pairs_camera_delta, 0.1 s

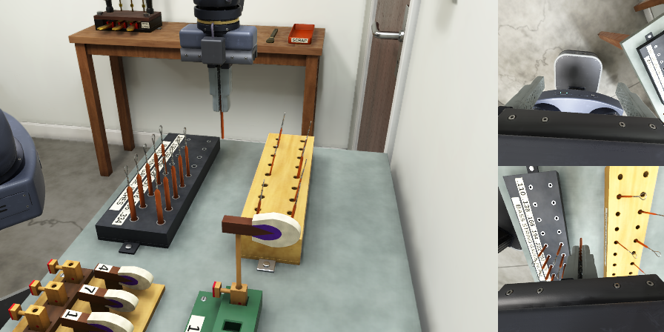R -45 -103 714, 1 87 50, 98 9 -16, 3. L -317 -364 900, 0 87 50, 63 39 -68, 110. Camera 417, 0 -87 -50

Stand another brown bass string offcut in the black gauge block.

R: position x=-49 y=+9 z=+15 rotation rx=+0.0 ry=-0.3 rz=+0.5 grip=-3 | L: position x=+0 y=+0 z=+0 rotation rx=-0.1 ry=+0.0 rz=-0.1
